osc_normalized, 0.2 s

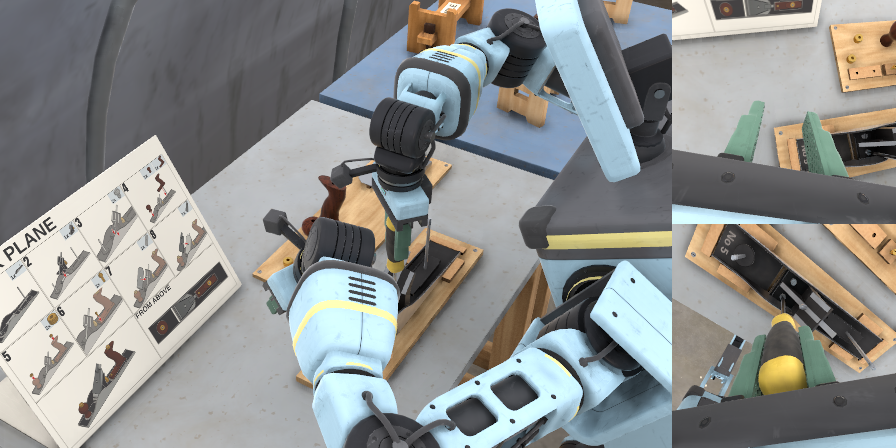R 395 117 192, 0 -1 -100, 76 -65 0, 29. L 473 290 180, 53 -20 -82, -34 -94 1, 38. Base. Camera -51 990 1025, 42 -65 -63, -84 -54 0

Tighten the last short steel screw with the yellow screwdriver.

[0.000, 0.001, 0.009, 0.000, 0.006, -0.423, 1.00, 0.000, 0.000, 0.000, 0.000, 0.000, 0.000, 0.30, 0.000, 0.000, 0.000]
